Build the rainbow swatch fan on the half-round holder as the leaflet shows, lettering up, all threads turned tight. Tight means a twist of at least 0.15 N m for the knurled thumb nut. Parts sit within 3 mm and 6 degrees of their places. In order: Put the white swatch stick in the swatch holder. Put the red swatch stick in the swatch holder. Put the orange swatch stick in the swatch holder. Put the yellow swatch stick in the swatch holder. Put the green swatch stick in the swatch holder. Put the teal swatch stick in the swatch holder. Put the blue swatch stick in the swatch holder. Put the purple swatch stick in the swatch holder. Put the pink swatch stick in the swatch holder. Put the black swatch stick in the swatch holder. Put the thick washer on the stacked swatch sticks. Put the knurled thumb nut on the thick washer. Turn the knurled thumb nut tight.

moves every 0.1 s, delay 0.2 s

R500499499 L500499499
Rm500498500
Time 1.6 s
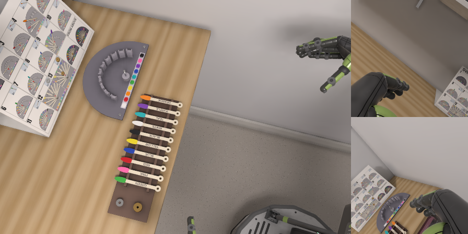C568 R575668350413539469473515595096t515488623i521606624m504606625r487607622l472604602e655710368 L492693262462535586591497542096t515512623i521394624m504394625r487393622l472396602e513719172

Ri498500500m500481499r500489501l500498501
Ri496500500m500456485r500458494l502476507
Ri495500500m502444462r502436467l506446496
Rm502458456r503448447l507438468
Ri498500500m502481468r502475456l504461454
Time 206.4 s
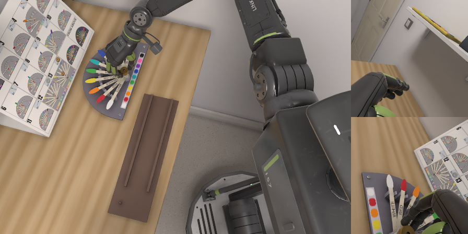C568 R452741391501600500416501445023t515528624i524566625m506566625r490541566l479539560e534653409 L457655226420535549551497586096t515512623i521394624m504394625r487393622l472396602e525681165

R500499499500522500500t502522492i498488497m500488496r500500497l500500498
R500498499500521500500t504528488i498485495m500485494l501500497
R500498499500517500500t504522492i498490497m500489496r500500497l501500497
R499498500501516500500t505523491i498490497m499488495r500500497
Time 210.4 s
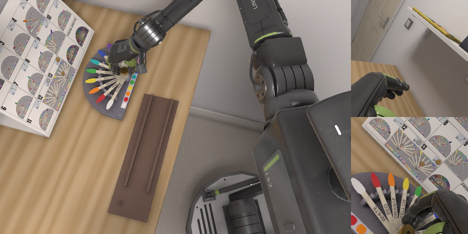C568 R453741390501600500400501503031t514524624i524569625m506570626r490540566l478539560e535648409 L457655226420535548551497586096t515512623i521394624m504394625r487393622l472396602e525681165

R501498500500487501500t500502500i500499500m500499500
R502498500501488500500t500506499i499496499m500497498r500500499l500500499
R502498499500490500500t501515495i498492497m500493496r500500497l501500497
R501499498500493500500t502525490i498486495m499487494
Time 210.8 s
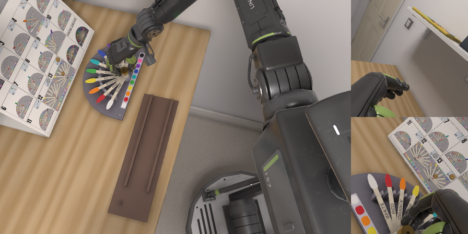C568 R452741391500600500402500479025t515527624i524567626m506567626r490540566l478539560e532644408 L457655226420535548551497586096t515512623i521394624m504394625r487393622l472396602e525681165

R501499499500501500500t503524491i498486495r500500497
R501498499500508500500t502522492i498487496m500489496r500500497l501500498
R501498498500511500500t502519494i498488497m500490497l501500498
R501498498500512500500t503522492i498487496m500489496r500500497l500500498
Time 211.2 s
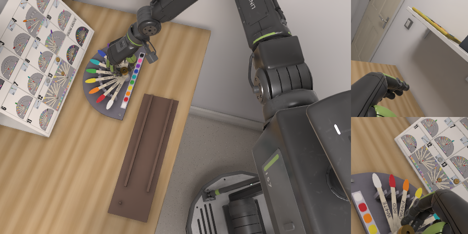C568 R452741391500600500404500473019t515531623i524565625m505564624r490540563l479539557e533646408 L457655226420535548551497586096t515512623i521394624m504394625r487393622l472396602e525681165

R500498499500515500500t505526490i498486496m500487495r500500497l500500498
R500498500500517501500t507529488i498485495m500485494l500500498
R500498500500519501500r500501498l500501498
R500498500501520500500t509529488r500501498l500501498
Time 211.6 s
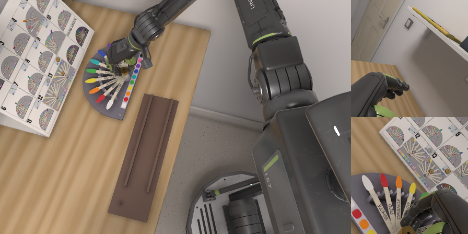C568 R452741390501600500400501494018t511531623i524563625m506565625r490540559l479539554e532644408 L457655226420535548551497586096t515512623i521394624m504394625r487393622l472396602e525681165

R500498499501520500500t510529488i496486495
R500498499500520500500t512528489m499487494r500501499l500501499
R500498500500520500500t513527490i496488496
R500498501501518500500t513526490i497489496m499487495r500502499l500501499
